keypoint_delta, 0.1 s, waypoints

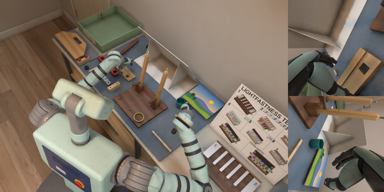R 249 1029 638, 60 77 23, -23 -11 97, 33, tips 13 17 104, 18 62 106, 3 62 105. L -107 1120 1030, -20 94 26, -79 0 -62, 78, tips 13 6 104, 18 -84 105, 3 -84 106. Base. Camera 1192, 1 81 58, 100 -1 0

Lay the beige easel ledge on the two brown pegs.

R499500500501499504503500496t500499500i500500500m500500500 L500521500503500502496500496t500500500i500500500m500500500 B500499501
